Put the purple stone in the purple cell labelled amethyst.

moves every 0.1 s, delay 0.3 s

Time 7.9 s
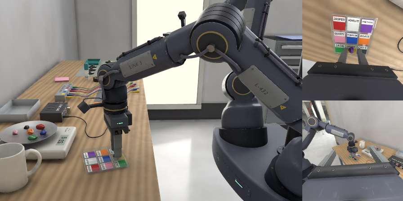C519 R512533506448507415414502552110e593486514 L475603437500600500467500595031e532511394

hold
L501499499
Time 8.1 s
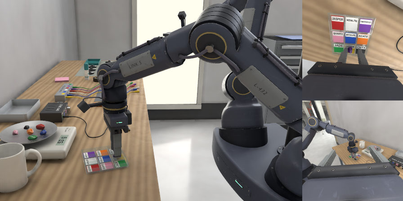C519 R512533506448507415414502552110e593486514 L475603438500600500467500595031e532512395

L502499497
hold
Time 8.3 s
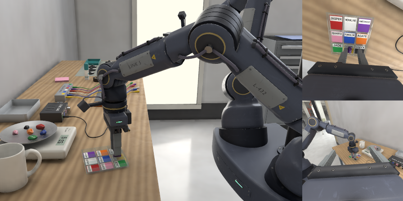C519 R512533506448507415414502552110e593486514 L475603439500600500467500595031e532512395

hold
hold
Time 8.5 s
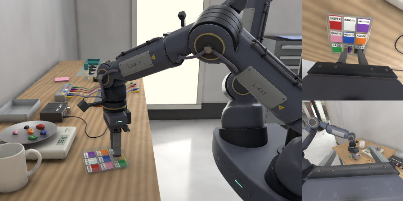C519 R512533506448507415414502552110e593486514 L475603439500600500468500595031e532512395

L501499498
L502499497
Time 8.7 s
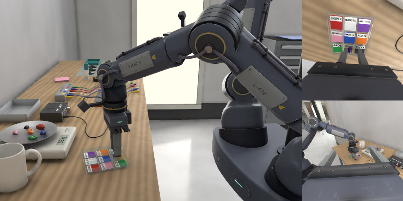C519 R512533506448507415414502552110e593486514 L475603438500600500468500595031e532512395

L503500496
L503502497
L502504498
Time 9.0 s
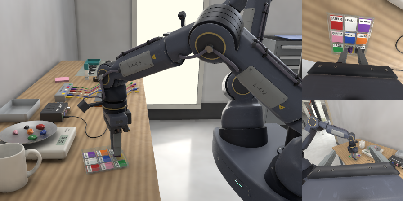C519 R512533506448507415414502552110e593486514 L475602438500600500468500595031e532512395

L501505499
L501504499
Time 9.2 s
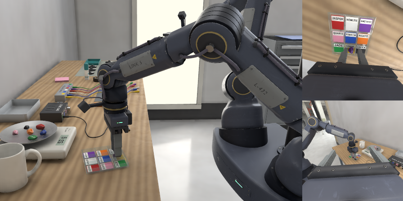C519 R512533506448507415414502552110e593486514 L475603437500600500467500595031e532512394

L501502499
L501501499
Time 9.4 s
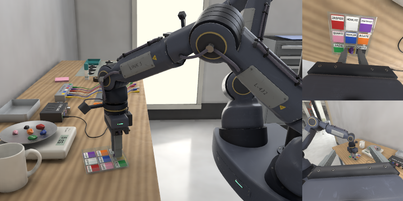C519 R512533506448507415414502552110e593486514 L475604437500600500468500595031e532512394

hold
L501500500
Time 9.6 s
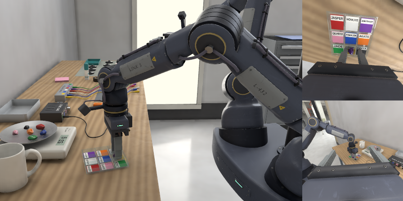C519 R512533506448507415414502552110e593486514 L475605437500600500468500595031e532512394

hold
hold
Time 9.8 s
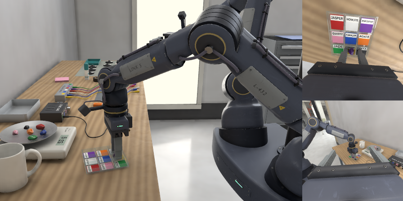C519 R512533506448507415414502552110e593486514 L475605437500600500468500595031e532512394

hold
L501499500500500501497
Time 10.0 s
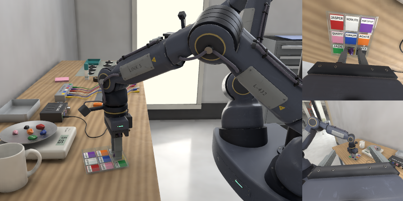C519 R512533506448507415414502552110e593486514 L475605437500600500467500595031e532512395

hold
hold
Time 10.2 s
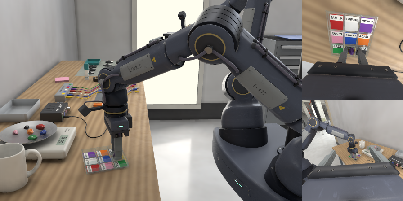C519 R512533506448507415414502552110e593486514 L475605437500600500467500595031e532512395

L500499499500500500497
hold
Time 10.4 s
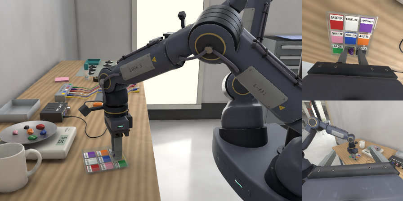C519 R512533506448507415414502552110e593486514 L475605438500600500467500595031e532512395

L501499500501500500497
hold
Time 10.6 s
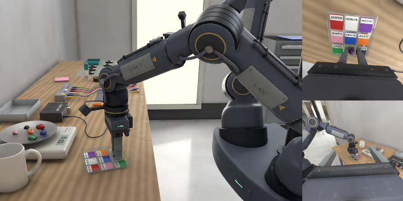C519 R512533506448507415414502552110e593486514 L475605438499600500467500595025e532512395

L501499499500500500497
hold
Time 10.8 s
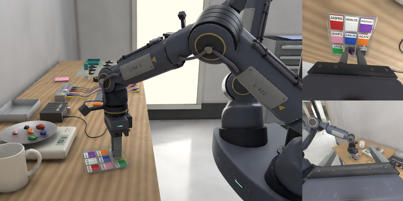C519 R512533506448507415414502552110e593486514 L475605438500600500467500595022e532512395

hold
L501499499505500502500
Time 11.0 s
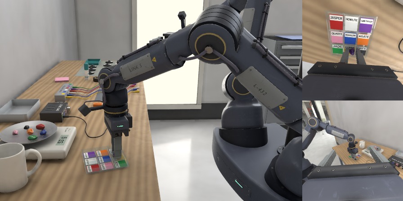C519 R512533506448507415414502552110e593486514 L475605438500600500467499595020e532512394

L501498499510500504500
L502497499512500504500
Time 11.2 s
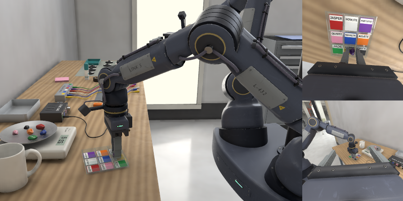C519 R512533506448507415414502552110e593486514 L475605438500600500468500595020e532512395

L502497499513500504500
L501498499513500504500
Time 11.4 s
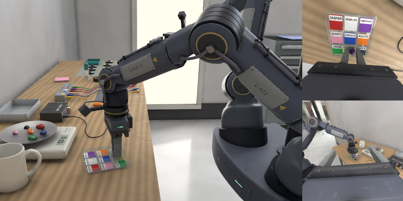C519 R512533506448507415414502552110e593486514 L475605438498600505468495594021e532512393

L501497499513500504497
L501497499510500503500
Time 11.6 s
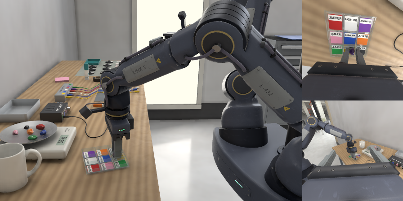C519 R512533506449507415414502552110e593486514 L475604438495599513468486594019e533510388

L501498499507500503500
L501498499505500502496
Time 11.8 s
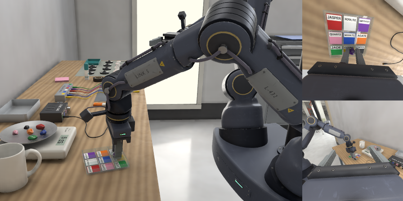C519 R512533506449507415414502552110e593486514 L475604437492597523469476592019e534509383

L501499499505500501500
L501500500504500501500
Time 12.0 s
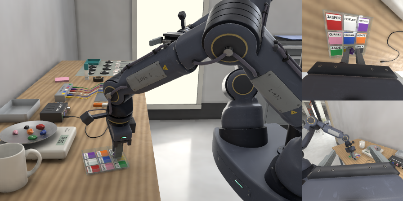C519 R512533506449507415414502552110e593486514 L475604437490595529469469590019e535509378

L501500500504500502500
L501499499503500501500
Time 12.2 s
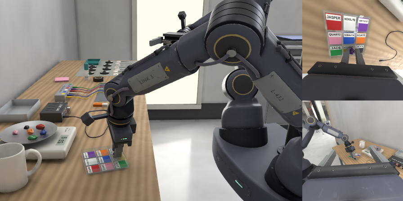C519 R512533506448507415414502552110e593486514 L475603437488594533470465589018e536509376

L501499499502500501500
L501499500502500501500
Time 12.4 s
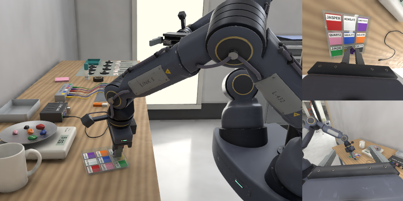C519 R512533506448507415414502552110e593486514 L475603437487593536470462588016e536510374

hold
L501499499
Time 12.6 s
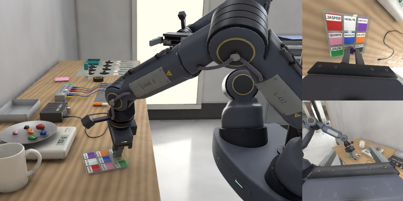C519 R512533506449507415414502552110e593486514 L475603437487592537470460587016e536510373

hold
hold
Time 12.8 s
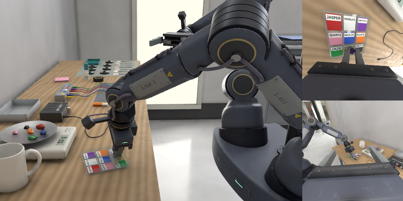C519 R512533506448507415414502552110e593486514 L475603437486591539470459586016e536510372

hold
L501496499
L501493499
L501488499
